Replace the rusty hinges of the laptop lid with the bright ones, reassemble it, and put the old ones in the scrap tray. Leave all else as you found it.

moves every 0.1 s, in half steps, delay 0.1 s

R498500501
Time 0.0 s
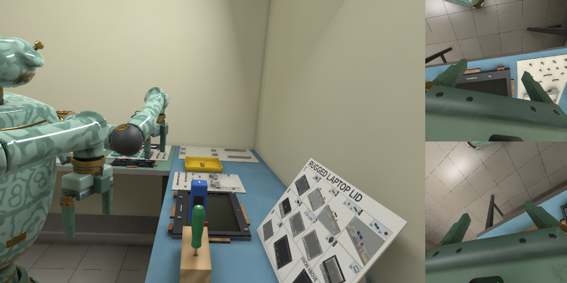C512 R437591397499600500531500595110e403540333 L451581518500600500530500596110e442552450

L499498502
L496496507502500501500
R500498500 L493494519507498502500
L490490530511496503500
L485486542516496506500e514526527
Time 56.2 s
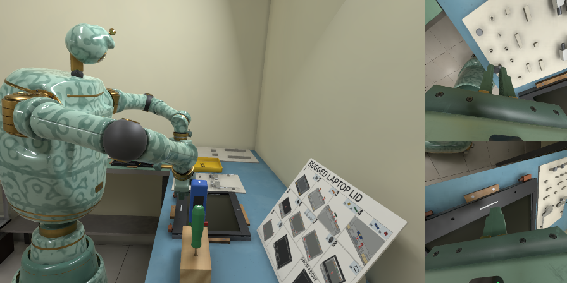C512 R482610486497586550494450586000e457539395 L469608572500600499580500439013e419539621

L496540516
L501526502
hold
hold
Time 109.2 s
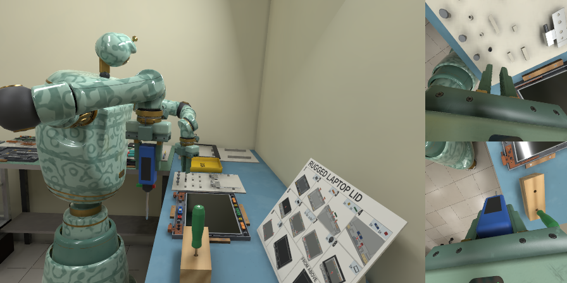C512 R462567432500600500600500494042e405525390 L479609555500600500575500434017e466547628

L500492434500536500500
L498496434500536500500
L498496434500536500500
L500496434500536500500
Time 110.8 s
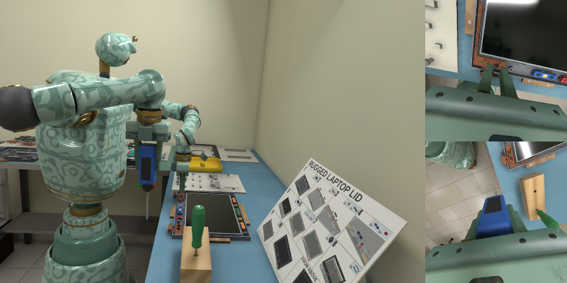C512 R462567432500600500600500494042e405525390 L479616517500600501507501400017e478547588

L498512501
L498524499
L498526499
L498522501
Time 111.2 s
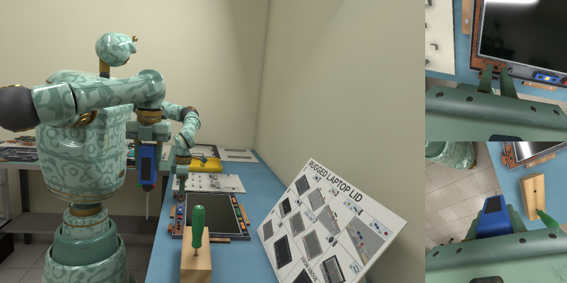C512 R462567432500600500600500494042e405525390 L479620517500600501507501400017e477549587

hold
hold
L500500500500500500491
hold
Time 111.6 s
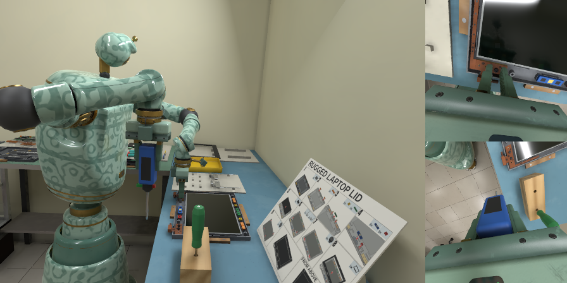C512 R462567432500600500600500494042e405525390 L479622517500600500507500400016e477551587

hold
hold
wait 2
L500486500
L499468502498498501500
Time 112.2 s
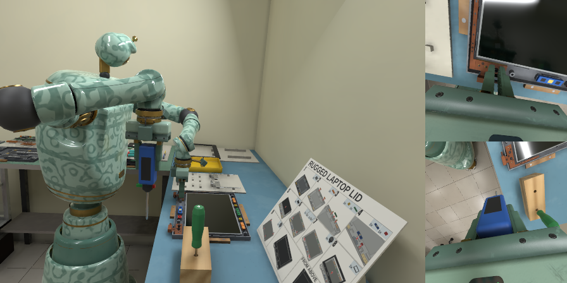C512 R462567432500600500600500494042e405525390 L479622517500600501507501400008e477551587

L499446513498488501500
L499434532500476500500
L499440561500468500500
L498458588500466500500
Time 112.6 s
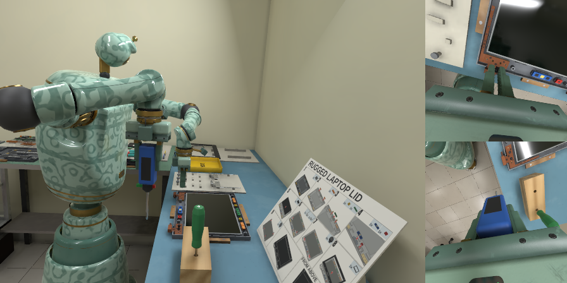C512 R462567431500600500600500494042e405525390 L479610521500600500519500402008e478545591

L497478605500464500500
L498492609500462500500
L498498611502462501500
L497500611502464501500
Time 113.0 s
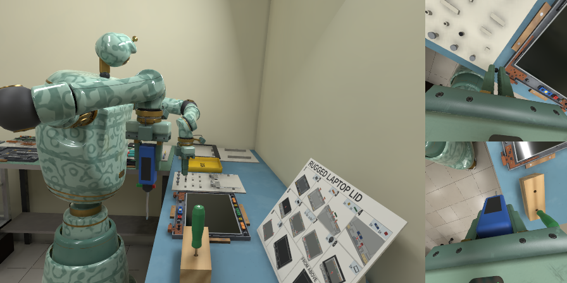C512 R462567432500600500600500494042e405525390 L479606543500600499544499410008e474543612

L497504611501464502500
L498510609500464500500
L498524596502466499500
L498538580502468501500
